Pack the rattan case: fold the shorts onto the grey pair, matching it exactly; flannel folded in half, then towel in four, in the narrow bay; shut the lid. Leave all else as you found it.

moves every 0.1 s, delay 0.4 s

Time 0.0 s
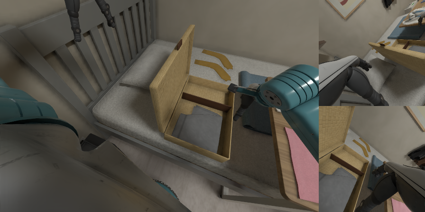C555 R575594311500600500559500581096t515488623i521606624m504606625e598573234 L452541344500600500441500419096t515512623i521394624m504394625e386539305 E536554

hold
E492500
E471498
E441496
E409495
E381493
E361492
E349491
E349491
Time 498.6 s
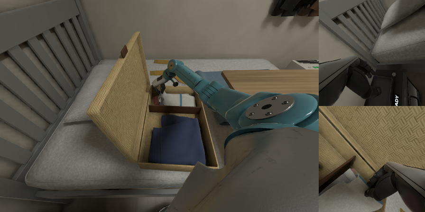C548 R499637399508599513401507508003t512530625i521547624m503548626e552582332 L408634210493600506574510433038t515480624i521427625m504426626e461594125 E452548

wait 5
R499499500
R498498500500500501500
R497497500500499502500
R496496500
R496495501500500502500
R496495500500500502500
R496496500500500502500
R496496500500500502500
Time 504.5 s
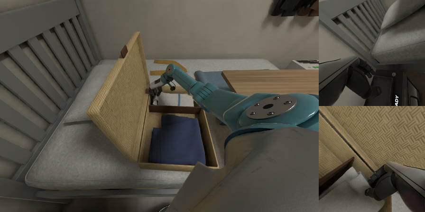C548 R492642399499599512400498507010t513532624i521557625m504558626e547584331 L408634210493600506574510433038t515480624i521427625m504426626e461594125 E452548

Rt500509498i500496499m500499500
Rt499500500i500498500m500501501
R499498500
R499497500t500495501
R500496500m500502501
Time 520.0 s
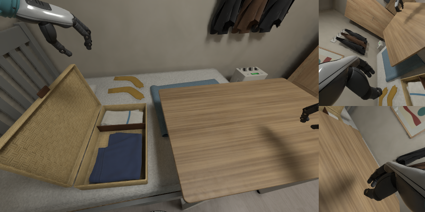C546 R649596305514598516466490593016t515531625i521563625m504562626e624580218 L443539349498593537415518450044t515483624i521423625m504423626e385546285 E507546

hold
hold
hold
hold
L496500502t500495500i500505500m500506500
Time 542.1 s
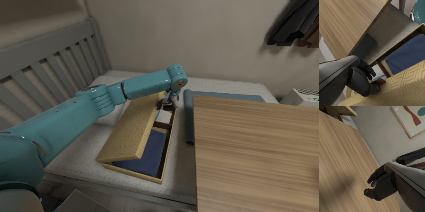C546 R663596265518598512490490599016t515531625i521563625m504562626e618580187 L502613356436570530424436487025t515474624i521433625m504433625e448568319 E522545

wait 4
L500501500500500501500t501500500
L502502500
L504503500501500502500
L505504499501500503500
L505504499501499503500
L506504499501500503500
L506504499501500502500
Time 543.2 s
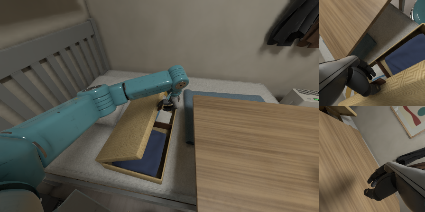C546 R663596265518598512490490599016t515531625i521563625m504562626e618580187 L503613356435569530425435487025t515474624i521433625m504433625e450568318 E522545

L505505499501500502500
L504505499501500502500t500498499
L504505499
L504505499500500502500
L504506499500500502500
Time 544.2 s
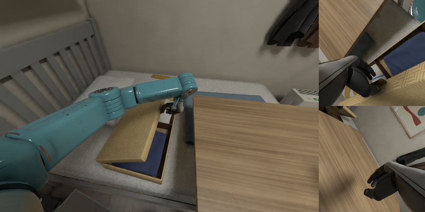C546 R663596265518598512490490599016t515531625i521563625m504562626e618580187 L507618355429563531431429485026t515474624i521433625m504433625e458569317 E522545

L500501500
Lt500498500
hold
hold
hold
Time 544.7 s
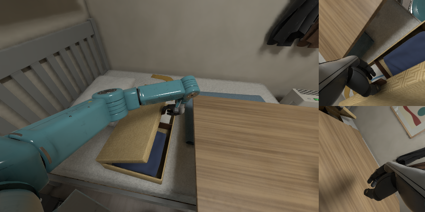C546 R663596265518598512490490599016t515531625i521563625m504562626e618580187 L508620355427561532433427485025t515474624i521433625m504433625e461570316 E522545

hold
L502499500500500499500
L503498499499500497500
L505496498499500495500t500499500
L505495498498500494500
L506493498498500493500
L505493498498500492500t500499499
L502492499498500491500t500500499
L499491501498500491500t500501500
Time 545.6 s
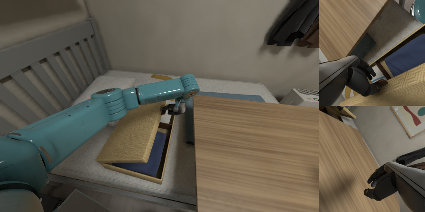C546 R663596265518598512490490599016t515531625i521563625m504562626e618580187 L509619354430565531429431485025t515473625i521433625m504433625e460570316 E522545

L497490501497500491500
L496489501497500491500e482497504
L494489501498499491500
L493489502498499491500
L493491502498500491500
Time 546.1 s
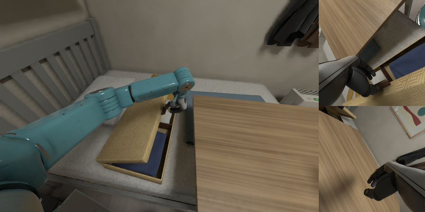C546 R663596265518598512490490599016t515531625i521563625m504562626e618580187 L511615354441576528420442488025t515473624i521433625m504433625e455570317 E522545

L492493502498500491500
L490495503498500492500
L488495503498500493500
L487495503498500493500
L487496503498500494500
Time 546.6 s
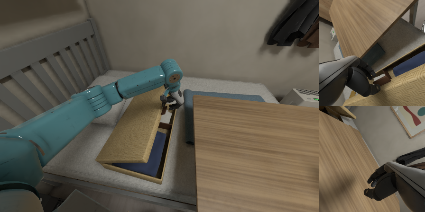C546 R663596265518598512490490599016t515531625i521563625m504562626e618580187 L509610355454585525411455490025t515474624i521433625m504433625e445569318 E522545

L487497503498500494500
L487498503498500494500
L487499503498500494500
L487500504499500494500
L487502503499500495500
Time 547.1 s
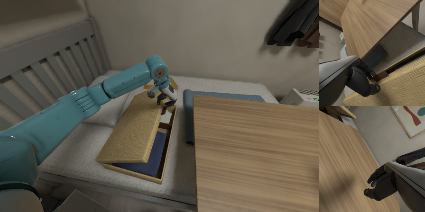C546 R663596265518598512490490599016t515531625i521563625m504562626e618580187 L503608356465591522406467491025t515474624i521433625m504433625e435571318 E522545

L488504503499500496500
L489506503499500497500
L489508503499500497500
L490508502499500497500
L491509502499500497500
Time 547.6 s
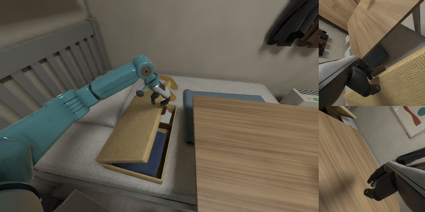C546 R663596265518598512490490599016t515531625i521563625m504562626e618580187 L496608357475595520403476492025t515474624i521433625m504433625e425572315 E522545

L493510502500500496500
L495511502499499496500
L499512500
L502513499
L504512498
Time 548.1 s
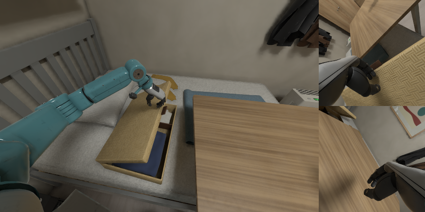C546 R663596265518598512490490599016t515531625i521563625m504562626e618580187 L491612359481596519402482492025t515474624i521433625m504433625e420574313 E522545

L505512499
L506512499
L507512499
L506511498
L506511498499500500500
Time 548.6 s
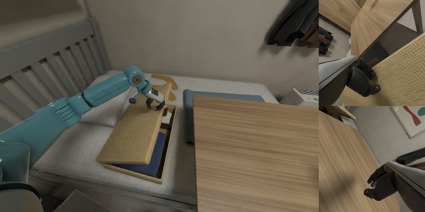C546 R663596265518598512490490599016t515531625i521563625m504562626e618580187 L492618358483597518402484492025t515474624i521433625m504433625e418577311 E522545

L506511498
L507511499i500499501
L507511499
L507511498
L506511498i501498500
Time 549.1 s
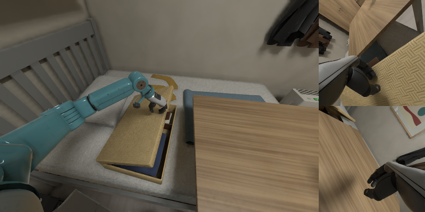C546 R663596265518598512490490599016t515531625i521563625m504562626e618580187 L495624358483597517402484492025t515474624i521433625m504433625e421580310 E522545

L506511499
L506511499
L506511498499500500500
L505512499
L505512499i500499500
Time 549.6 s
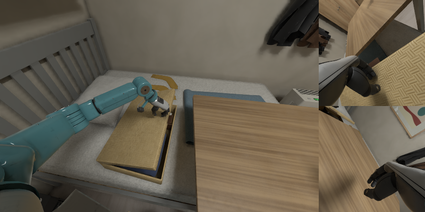C546 R663596265518598512490490599016t515531625i521563625m504562626e618580187 L498630357483597517402484492025t515474624i521433626m504433625e424582310 E522545

L505512499i499499500
L505511499
L505511499
L505512499
L504512499499500500500
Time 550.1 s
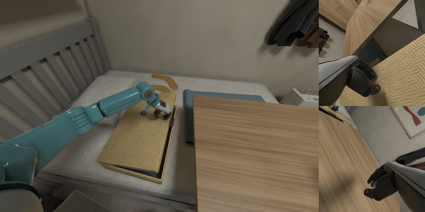C546 R663596265518598512490490599016t515531625i521563625m504562626e618580187 L501636356483597516402484492025t515474624i522433625m504433625e427584309 E522545

L504512499
L504512499
L504512499
L503512499
L503512499500500501500i501500501
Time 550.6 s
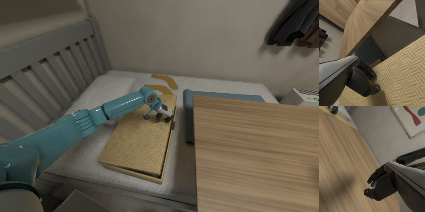C546 R663596265518598512490490599016t515531625i521563625m504562626e618580187 L503641356483597515402484492026t515474624i521432625m504433625e430587308 E522545

L504513499
L504512499
L503511499
L503509500i500500499
L502507500
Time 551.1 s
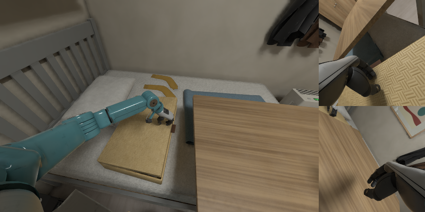C546 R663596265518598512490490599016t515531625i521563625m504562626e618580187 L505648355482597515402483492026t515474624i521432626m504433625e433589307 E522545

L501505500
L500503500499500500500
Li499500500
hold
hold
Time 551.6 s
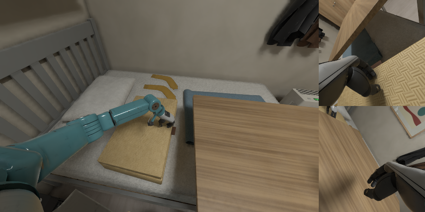C546 R663596265518598512490490599016t515531625i521563625m504562626e618580187 L507653355482597514402483492025t515474624i522433625m504433625e436590306 E522545

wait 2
L500501500
L501502500
L501503500
L501504500i501500500
L501505499
L501505499i501499501
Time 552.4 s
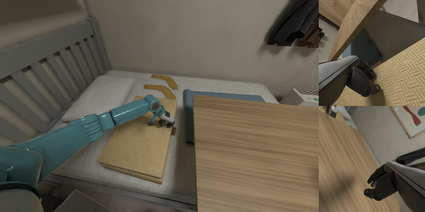C546 R663596265518598512490490599016t515531625i521563625m504562626e618580187 L507653355482597514402483492025t515474624i521433625m504433625e436590306 E522545

L501505500
L500505500
L500505500
L500505500
L501505500i499500500
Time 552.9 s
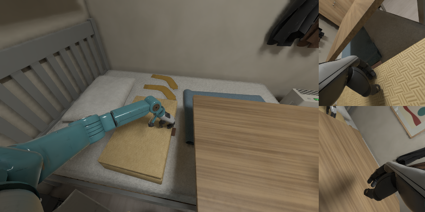C546 R663596265518598512490490599016t515531625i521563625m504562626e618580187 L507655355482597514402483492025t515474624i521433625m504433625e437591306 E522545

L501505500i499500499
L501505500
L501505500
L501504499
L501504499
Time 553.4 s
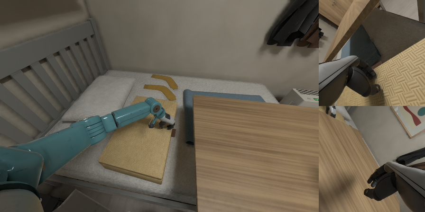C546 R663596265518598512490490599016t515531625i521563625m504562626e618580187 L508658355482597514402483492025t515474624i522433626m504433625e438592305 E522545

L500505500
L500500500
L498499500i501497502
Li501496502
hold
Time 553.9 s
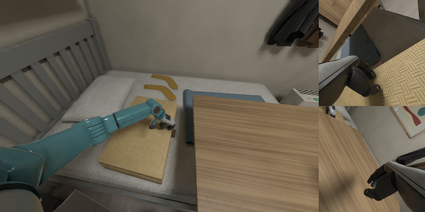C546 R663596265518598512490490599016t515531625i521563625m504562626e618580187 L508660355482597514402483492025t515474624i521434624m504433625e439592305 E522545

L500501500
hold
Rt500498500i500502500m500502500 Lt500502500i500496500m500498500
Rt500493500i500507500m500508500 L500498500t500507500i500489500m500492500
Rt500487500i500512500m500513500 L500494500t500513500i500482499m500487500
Rt500483500i500516500m500517500 L500488500t500516500i500477499m500484500
Rt500482500i500518500m500518500 L500483500t500518500m500483500
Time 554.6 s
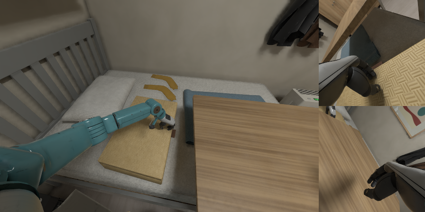C546 R663596265518598512490490599016t515531625i521563625m504562626e618580187 L508659355482597514402483492025t515474624i521433626m504433625e439592305 E522545

Rt500482500i500518500m500518500 L500479500t500518500i500486500m500482500
Rt500482499i500518500m500518499 L499477500t500519500i500488501m500482500
Rt500483499i500516500m500518499 L500475500t500516498i500490500m500484499
Rt500484498i500511499m500515499 L500475501i500494499
Ri500508499m500509500 L499475501i500496499m500495500
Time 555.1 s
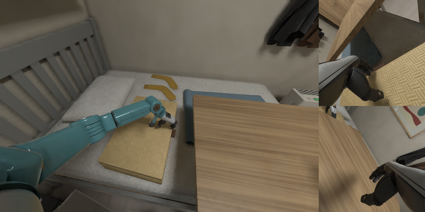C546 R663596265518598512490490599057t515511625i521583625m504583626e618580187 L508654355482597514402483492067t515493625i521408625m504413626e438591306 E522545

L497476500
L495475500
Ri500501500 L493476500
L492477500
L490478500
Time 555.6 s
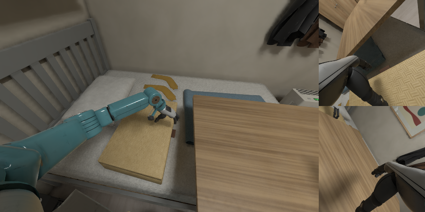C546 R663596265518598512490490599096t515488623i521604625m504606625e618580187 L508641355482597514402483492096t515511623i521395624m504394625e434588308 E522545

L489478500
L487479500
L486480500
L485480500
L484481501
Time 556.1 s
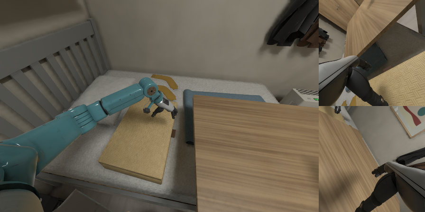C546 R663596265518598512490490599096t515487623i521605624m504606625e618580187 L504629355482597514402483492096t515512623i521394624m504394626e430584310 E522545

L483482501
L482483501
L482483500
L481484500
L480485500
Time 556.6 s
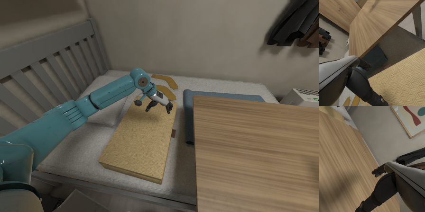C546 R663596265518598512490490599096t515487623i521605624m504606625e618580187 L496618355482597514402483492096t515512623i521394624m504394626e423580311 E522545

L480485501
L479486501
L479487500
L479488500
L479488500
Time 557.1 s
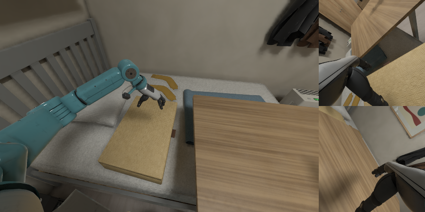C546 R663596265518598512490490599096t515487623i521605624m504606625e618580187 L486610355482597514402483492096t515512623i521394624m504394626e415575310 E522545

L479488501
L480490501
L482491501
L486493500
L490496500
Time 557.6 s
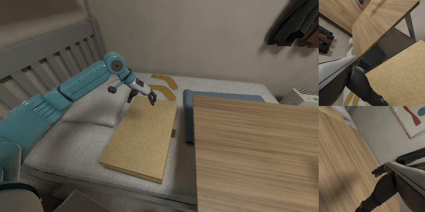C546 R663596265518598512490490599096t515487623i521605624m504606625e618580187 L475603355482597514402483492096t515512623i521394624m504394626e407571308 E522545

L495498500
hold
hold
hold
hold
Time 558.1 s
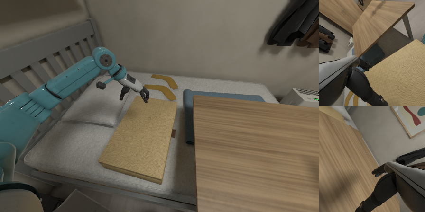C546 R663596265518598512490490599096t515487623i521605624m504606625e618580187 L467599355482597514402483492096t515512623i521394624m504394626e401568306 E522545

hold
hold
R500500501
hold
hold
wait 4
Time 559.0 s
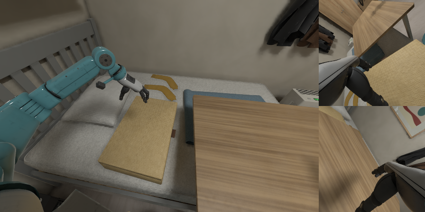C546 R663596265518598512490490599096t515487623i521605624m504606625e618580187 L468599355482597514402483492096t515512623i521394624m504394626e401568306 E522545

hold
hold
hold
hold
hold
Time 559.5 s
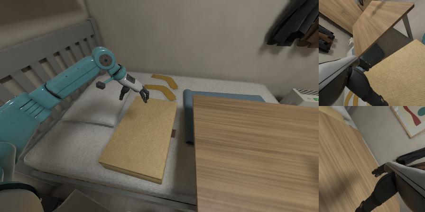C546 R663596265518598512490490599096t515487623i521605624m504606625e618580187 L468599355482597514402483492096t515512623i521394624m504394626e401568306 E522545

hold
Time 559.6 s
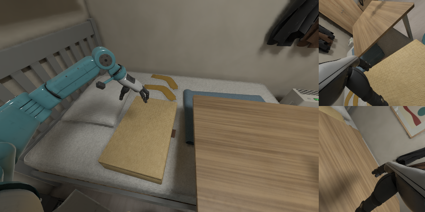C546 R663596265518598512490490599096t515487623i521605624m504606625e618580187 L468599355482597514402483492096t515512623i521394624m504394626e401568306 E522545

hold
hold
hold
hold
hold
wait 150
done
